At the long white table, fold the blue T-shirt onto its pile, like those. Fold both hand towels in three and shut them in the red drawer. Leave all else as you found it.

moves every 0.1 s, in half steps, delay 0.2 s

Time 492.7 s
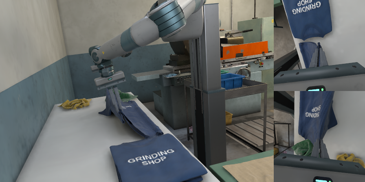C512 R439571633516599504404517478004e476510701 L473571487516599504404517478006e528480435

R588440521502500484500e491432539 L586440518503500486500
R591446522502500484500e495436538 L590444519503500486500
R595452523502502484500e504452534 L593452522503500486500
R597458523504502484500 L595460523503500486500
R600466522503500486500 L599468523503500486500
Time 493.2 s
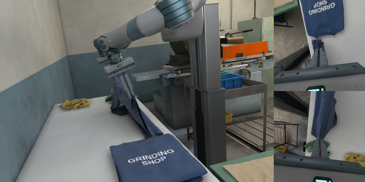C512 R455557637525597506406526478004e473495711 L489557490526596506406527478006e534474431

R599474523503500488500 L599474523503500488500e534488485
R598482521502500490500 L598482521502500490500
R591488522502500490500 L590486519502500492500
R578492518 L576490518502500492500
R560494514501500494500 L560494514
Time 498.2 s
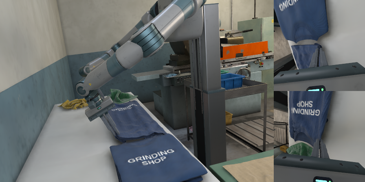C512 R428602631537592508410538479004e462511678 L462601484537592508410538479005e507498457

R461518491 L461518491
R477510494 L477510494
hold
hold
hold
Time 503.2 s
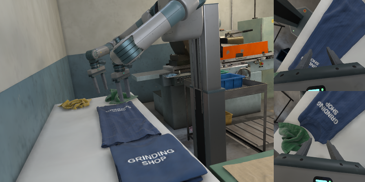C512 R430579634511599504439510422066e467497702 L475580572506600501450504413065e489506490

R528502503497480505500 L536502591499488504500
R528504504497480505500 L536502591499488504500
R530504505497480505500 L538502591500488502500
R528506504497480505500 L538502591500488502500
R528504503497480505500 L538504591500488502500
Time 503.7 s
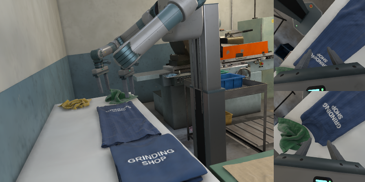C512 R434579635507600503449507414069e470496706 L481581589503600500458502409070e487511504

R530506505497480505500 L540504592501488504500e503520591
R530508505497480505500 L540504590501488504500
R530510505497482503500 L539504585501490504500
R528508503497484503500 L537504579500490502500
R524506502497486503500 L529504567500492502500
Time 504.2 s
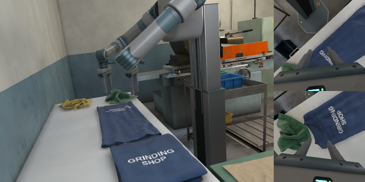C512 R441581636503600501463502407069e474496711 L490582610501600500467500406070e488517527

R520504501499488504500 L523502553500492502500
R514504501500492502500 L515500530
hold
hold
hold
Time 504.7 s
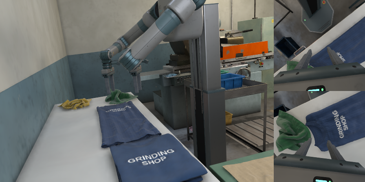C512 R444583637500600500471500404069e476496713 L494583622500600499472499404070e491519537

hold
hold
R502496499
hold
L503498497
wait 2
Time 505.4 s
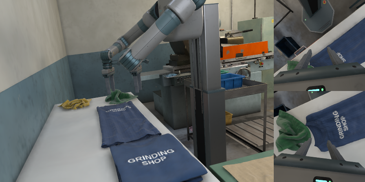C512 R444583637501600500471500404069e476496713 L495583622500600500472500404070e491519537

hold
hold
B500500503
B501502514
B502504529
R501498494 B503506544
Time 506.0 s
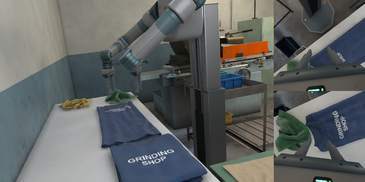C512 R444583636501600500472500404069e476496712 L494583621500600499473499404070e491519537

B504508556
B505509566
B506510573
B505510577
B505510577
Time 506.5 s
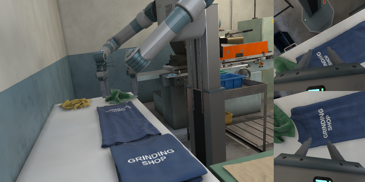C512 R436583602501600500493500400069e451496683 L489583598500600500494500400070e503519515

B505510573
B505509566
B504508556
B503506544
B502504529
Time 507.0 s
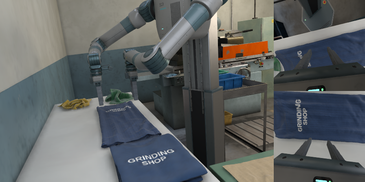C512 R437583562500600501518500402069e431496644 L489583571500600500518500402070e523519494

B501502514
hold
hold
R503498500
hold
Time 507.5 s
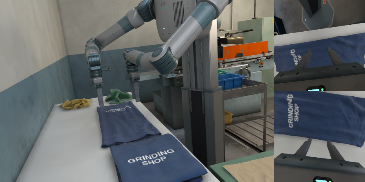C512 R439583553500600500523500403069e428496635 L490583565500600500523500403070e528519490

hold
hold
hold
hold
R501512501 L501512501
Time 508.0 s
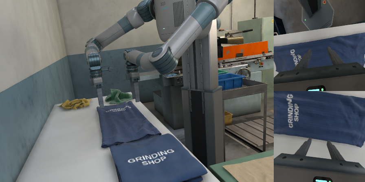C512 R439583553500600500523500403069e428496635 L490583565500600500523500403070e528519490

R501528501 L503530500
R501552501 L503552500
R501566501 L501568501500502500500
R502578504 L502578504
R500580506499502501500 L502580504
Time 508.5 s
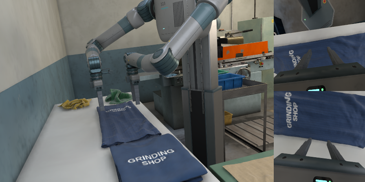C512 R438588553501600500523500403069e429498635 L490588565500600500523499403070e529521490

R499570504 L503570503
R500554503 L501556501
R501532501 L501534501
hold
hold
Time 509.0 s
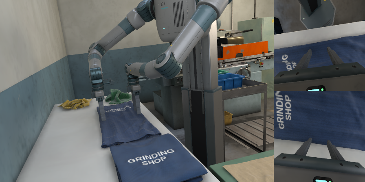C512 R438603554500600500522500402069e432504633 L489603566501600499523499403070e533526494

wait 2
R503502500 L501502499
R503510500 L501510499
R504518498 L501518499
R504522498 L503522500
R503520497 L503520500501500501500
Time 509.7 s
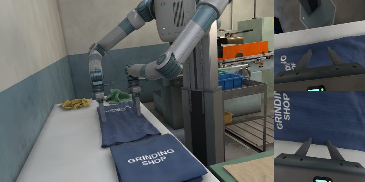C512 R438605554500600500522500402069e432506633 L489605566500600500523499403070e534527495

R501516499 L503514500
R503510500 L503510500
R501508501 L503508500
R503506500 L503508500
R501506501 L503506500
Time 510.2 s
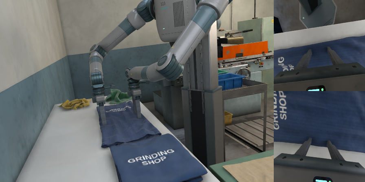C512 R438609554500600500522500402069e433508632 L489609566500600500523500403070e535529495

R503506500 L503506500
hold
R503504500
hold
hold
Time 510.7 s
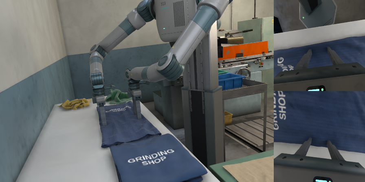C512 R438610554500600500522500402069e434508631 L489610566500600500522500403070e535529496

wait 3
R501502501
hold
hold
R503504500500500500490 L503504500500500500490
R503504500500500500490 L503504500500500500490
L503504500500500500490
hold
R503502503500500500490 L503504497500500500493
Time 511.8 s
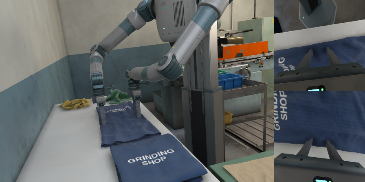C512 R438610554500600500522500402060e434508631 L489610566500600500522500403058e535529496

R503502503500500500490
R503504503500500500504
hold
R503504500500500500490 L503506497500500500492
R503504500500500500490
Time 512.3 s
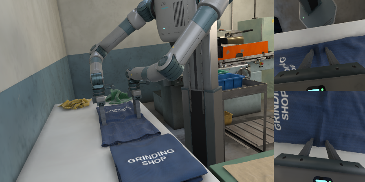C512 R438610554500600500522500402054e434508631 L489610566500600500522500403052e535529496

R503504500500500500490 L503504500
hold
R503504503500500500490 L503504500500500500492
R503504503500500500490
R503504503500500500490 L503506497
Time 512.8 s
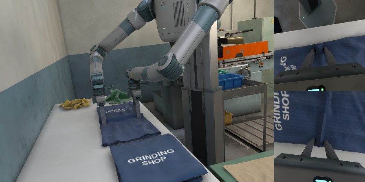C512 R438610554500600500522500402044e434508631 L489610566500600500522500403037e535529496

hold
hold
hold
R503504500501500499504 L503504497499500499503
hold
R503504500500500500492 L501506499500500500490
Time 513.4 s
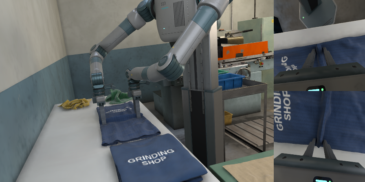C512 R438610554499600500522500402035e434508632 L489610566500600500522500403037e535529496

R503504503500500500490 L503506500500500500490
R503504503500500500490
R503504503 L504504498
R503504503500500500490 L504504498500500500490
R503504503500500500490 L504504498500500500490
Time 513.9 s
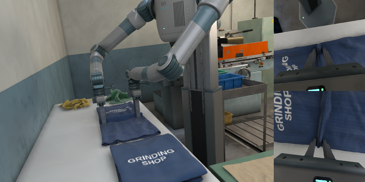C512 R438610554500600500522500402029e434508631 L489610566500600500522500402030e535529496

R504504501500500500503
L501506499500500500503
R504502501500500500490 L501504499500500500493
R504504501500500500490 L503504497500500500490
R504504501500500500492 L504504498
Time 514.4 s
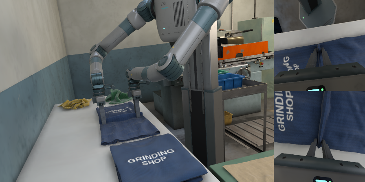C512 R438610554500600500522500402023e434508632 L489610566500600500522500402021e535529496

L504506498500500500503
L504506498500500500495
hold
L503504497
hold
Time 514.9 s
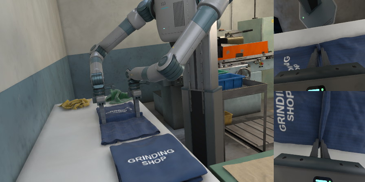C512 R438610554499600499522500403009e434508632 L489610566499600500522500402009e535529495

L501504499499500499495
L503506500499500499495
hold
L503504500
hold
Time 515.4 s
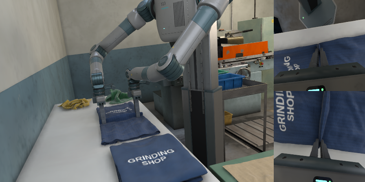C512 R438610554499600499522500403009e434508632 L489610566500600500522500402008e535529496

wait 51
R503490503501500499500 L504492498
R503476503 L504478498
R501454501 L504456498
R500434500501500499500 L504436498
R501420499 L506420500501498501500
R501412501 L506412500
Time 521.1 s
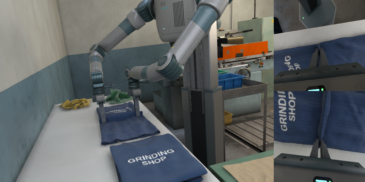C512 R438606554500600500522500402009e432505633 L489606566500600500522500402008e534528494

R501408501 L504408498e474468484
R501406499 L503408500e471464487
R503408500 L503408500
R503408500 L504408501
R504408501 L504408501
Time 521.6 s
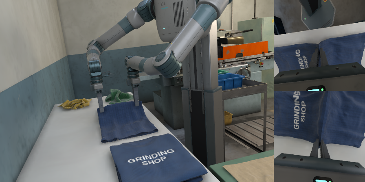C512 R438588554500600500522500402009e429497636 L489588566499600501523501403008e530522491

R504406501 L504408501e469462495
R504408501 L504408501e456440489
R504408501 L504408501e444414481
R503408503 L504408501e441402481
R506408503 L504408501e444398481
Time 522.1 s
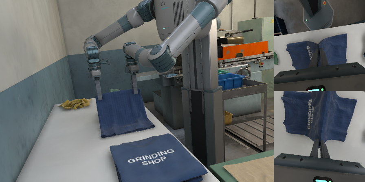C512 R438569554500600500522500403009e426489637 L490569566499600500523501403008e523512488

R506406503 L506408503e450402486
R506406503 L506408503e453396486
R506406503 L509406503e459398489
R507408504 L507406504e464406494
R509408505 L510408504e469402495
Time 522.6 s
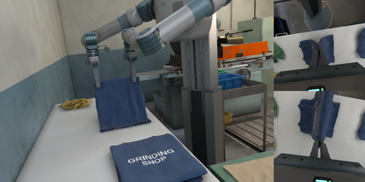C512 R438550555500600500522500403009e423481638 L490551566499600500523500403008e512491485

R511408505 L511410505e473408497
R513408507 L513408507e475404501
R513408507 L514410508e477396501
R514412508 L513412509e482406502
R512418508 L514418508
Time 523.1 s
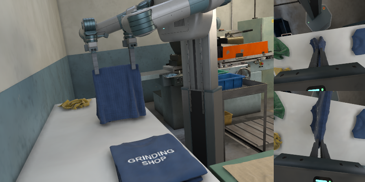C512 R440532556500600500522500403009e421474637 L491532567499600500523500403008e507471484

R513432507 L513432507
R510446504 L511446505e494450503
R509466503 L509468503e497462500
L504482501e499470499
Le500494500
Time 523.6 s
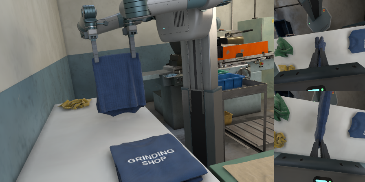C512 R441517557500600500522500403009e420468636 L493518569500600500523500403008e505458485

L503498500
R503498500
hold
hold
hold
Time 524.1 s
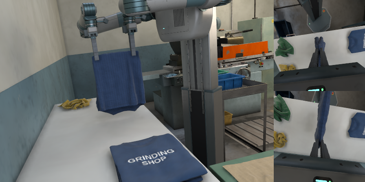C512 R441516557501600500522500402009e420468636 L493516569500600500523500403008e505457485

hold
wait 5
B502503500
B506511500
B512522500
B518533500
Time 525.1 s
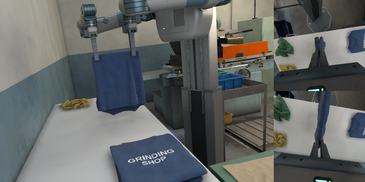C512 R441516557501600500522500403009e420468634 L493517569500600500523500403008e505457483

B524543501
B529551501
B532556501
B533559500
B532559500
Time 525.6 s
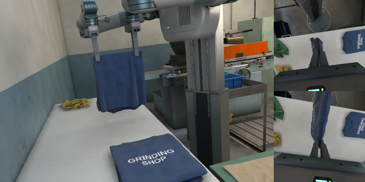C512 R447516534501600501522500403009e426468608 L499516545500600500523501403008e512457458

B531557500
B529553501
B526547501
B522538501
B516528500
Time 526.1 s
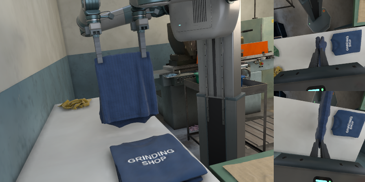C512 R456516502501600501523500403009e434468578 L508516513500600500523501403008e519457428

B510517500
L502498510499500499500
hold
hold
hold
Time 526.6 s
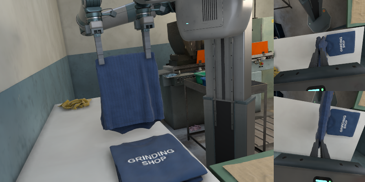C512 R459516489500600501523501403009e436467570 L510516501500600501523501403008e521457419

hold
hold
hold
hold
hold
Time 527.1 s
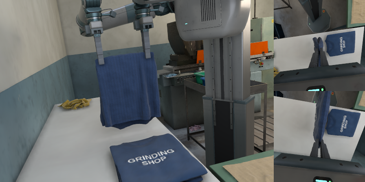C512 R458516490501600501523500403009e436468569 L510517501500600500523500403008e522457418

hold
hold
hold
hold
hold
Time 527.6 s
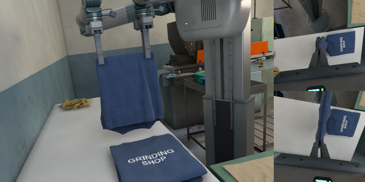C512 R458516491501600500523500403009e436468569 L510516502500600500523500403008e521457419

hold
hold
hold
hold
hold
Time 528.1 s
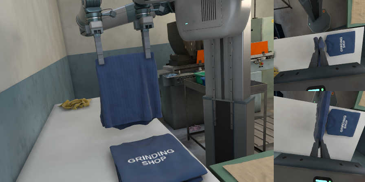C512 R458516490501600501523500403009e436468569 L510516502500600500523500403008e522457419

hold
hold
hold
hold
hold
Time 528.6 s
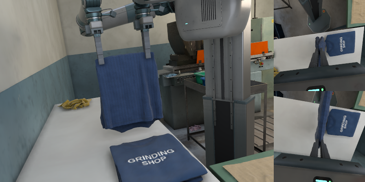C512 R458516490501600501523500403009e436468569 L510516502500600500523500403008e522457418

hold
hold
hold
hold
hold
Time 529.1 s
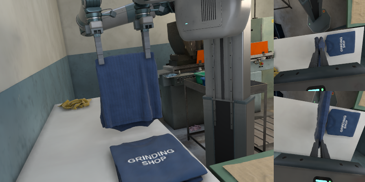C512 R458516490501600501523500403009e436468569 L510516502500600500523500403008e522457418

hold
hold
hold
hold
hold
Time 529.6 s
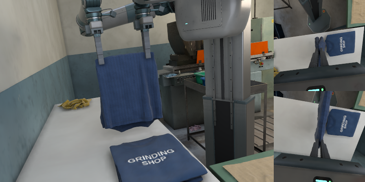C512 R458516490501600501523500403009e436468569 L510516502500600500523500403008e522457418

hold
hold
hold
hold
hold
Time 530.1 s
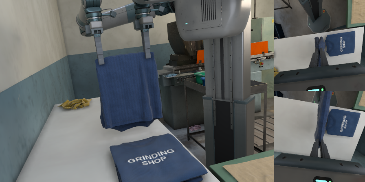C512 R458516490501600501523500403009e436468569 L510516502500600500523500403008e522457418

R507506496 L507506496
R510514490 L510514490
R514528480 L512526481500502500500
R515534473499500501500 L515534473
R517542464 L517542464
R517542458 L519544457
R520542453501500501500 L520542453501500501500
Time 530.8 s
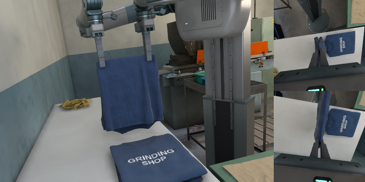C512 R460521487500600500523500403009e436471565 L512521499500600500522500403008e523461414

R518538449504500501500 L518538449503500503500
R520536447506500503500 L520536447504500501500
R518534446e498514429 L520536447504500501500
R518534446504500501500e495500435 L517536447504500501500
R517536447504500501500e497498436 L515536449504500501500
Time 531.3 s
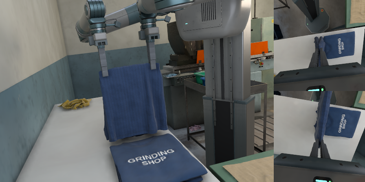C512 R462529478500600502522502403009e436476555 L514529490499600502522502403008e528466406

R515536449504500501500 L515538449504500501500
R515538449503500503500 L515538449504500501500
R515538449503500503500 L515538449504500501500
R515538449504500501500 L515538449504500501500
R514538450504500501500 L515538449504500501500
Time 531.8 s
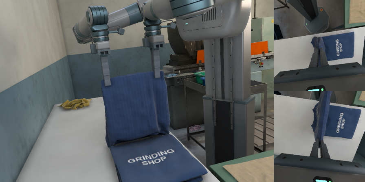C512 R465538466499600506522506403009e436479539 L517538478499600505522506403008e539473391

R514538450504500501500 L515540449504500501500
R515540449 L515540449504500501500
R515540449503500503500 L515540449504500501500
R515540449504500501500 L514540450506500503500
R514540450 L515542449
